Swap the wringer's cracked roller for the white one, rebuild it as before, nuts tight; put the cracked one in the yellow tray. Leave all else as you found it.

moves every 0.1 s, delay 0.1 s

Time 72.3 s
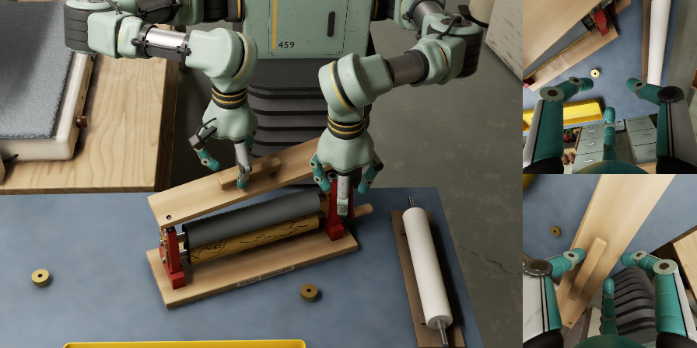C543 R483728503500600499458500591044t500461645i528506643m478504642e421676539 L535725482506600502592493538055t500535647i531482646m469482646e580680529

R434500504500496500500t500513497i478498494m520498494
R447500505500496500500t500497504i505506506m490509510
R470499504t500495505i508505508m489507511
R489499503500499501500t500496505i506504507m491506509
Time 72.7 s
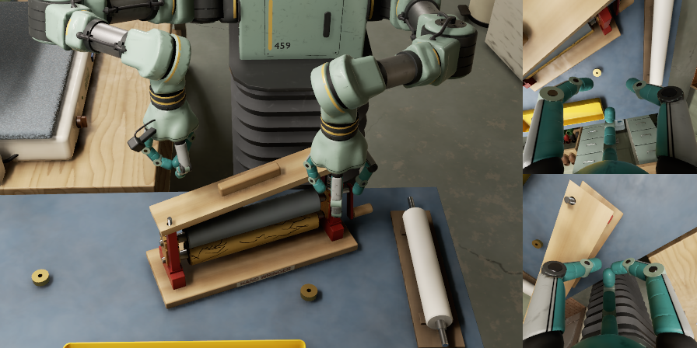C543 R458729504501600500455500589009t500477642i511505640m497500637e406678550 L533725482507600502592493538055t500535647i531482646m469482646e580680529

Rt500504501m499501503
Rt500498502i497498501m503499501
Rt500466500i495498500m504498500
Rt500474499i495497500m505498500
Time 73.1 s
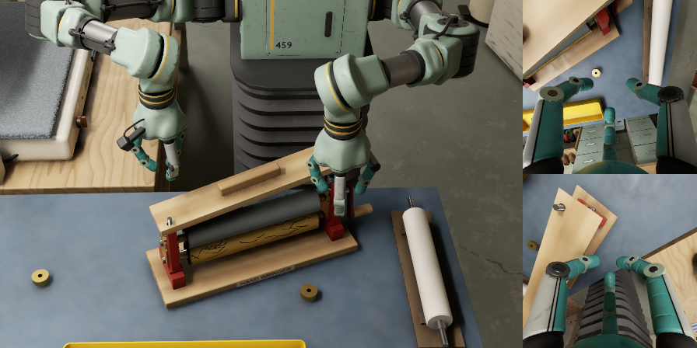C543 R455729504500600500454500589023t500474647i517510647m488507647e404678552 L534725482506600502592493538055t500535647i531482646m469482646e580680529

Rt500490498i495497500m505497500
Rt500498498i495497500m505497500
Rt500504500i495497500m504497500
Rt500505500i495497500
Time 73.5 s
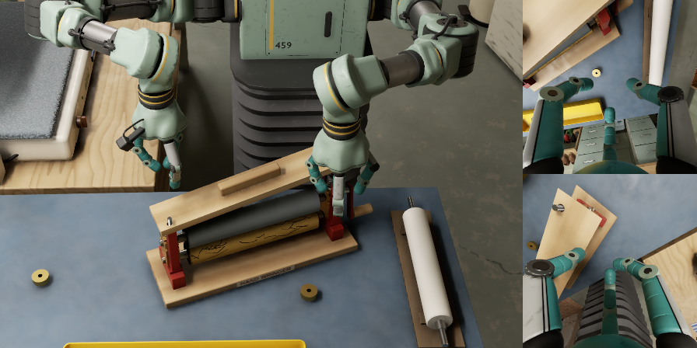C543 R455729504500600500454500589030t500452647i512506647m493504647e404678552 L534725482507600502592493538055t500535647i531482646m469482646e580680529

Rt500505500i495497500
Rt500505500i494497499
Rt500505500m502500499
Rt500505500
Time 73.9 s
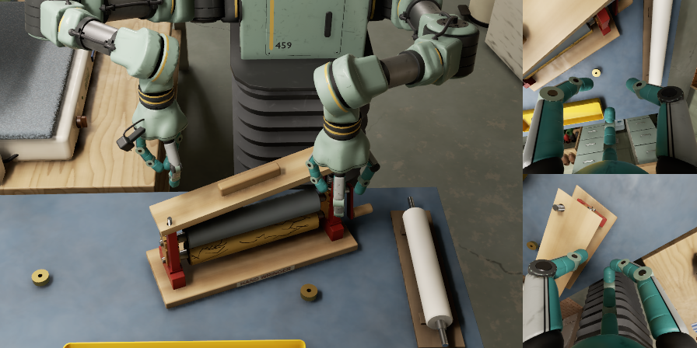C543 R455729504500600500454500589023t500456647i508504648m494502648e404678552 L534725482507600502592493538055t500535647i531482646m469482646e580680529

Rt500505500
Rt500505500
Rt500505500
Rt500506500
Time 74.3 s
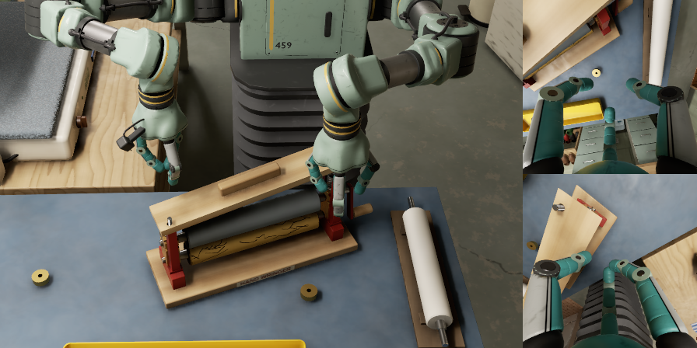C543 R455729504500600500454500589019t500462647i507503648m494502648e404678552 L534725482507600502592493538055t500535647i531482646m469482646e580680529

Rt500506500
Rt500506500
Rt500506500
Rt500506500
